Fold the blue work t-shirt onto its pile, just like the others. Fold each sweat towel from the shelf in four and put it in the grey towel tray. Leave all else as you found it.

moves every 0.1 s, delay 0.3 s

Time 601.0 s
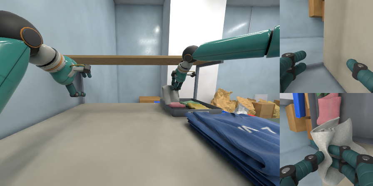C509 R553513403497564576501577436003t500489645i512510646m488509645e597477296 L440507350499544590501590456069t500544645i512458647m488457647e430542257 E494509

R517506519506501500500
R516506519506501499500i500491496
R515505517506501499500
R513506516505501500500
R511506515504500500500
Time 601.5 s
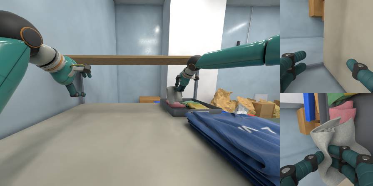C509 R563516414499555583501583445003t500489645i512510646m488509645e594481297 L440507350499544590501590456069t500544645i512458647m488457647e430542257 E494509

R510506514504500499500
R509506513504501499500
R508506512504501500500
R507505510504501500500
R506505509503500500500
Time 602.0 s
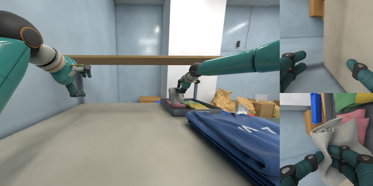C509 R569519422500549587501587451003t500489645i512510645m488508644e589484299 L440507350499544590501590456069t500544645i512458647m488457647e430542257 E494509

R506505508502500500500
R505504507502501500500
hold
R501501501501500499500
hold
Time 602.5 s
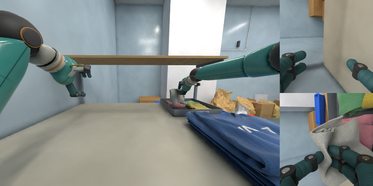C509 R572522427500544590500590456003t500489645i512510645m488508644e583487301 L440507350499544590501590456069t500544645i512458647m488457647e430542257 E494509

hold
hold
hold
hold
hold
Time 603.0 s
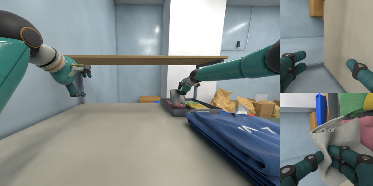C509 R572522428501544590501590456003t500489645i512510645m488508644e582487301 L440507350499544590501590456069t500544645i512458647m488457647e430542257 E494509

R499501502
R499503503501501500500
R499504504502502500500
R500506504502502499500
R500506504503503499500
R500508502503503499500
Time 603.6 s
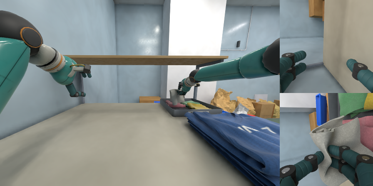C509 R572523428502543590500590457003t500489645i512510645m488508644e580488302 L440507350499544590501590456069t500544645i512458647m488457647e430542257 E494509

R500511500
R500513499500501500500
R500512497498500500500
R499509496497500499500
R500506494496500500500
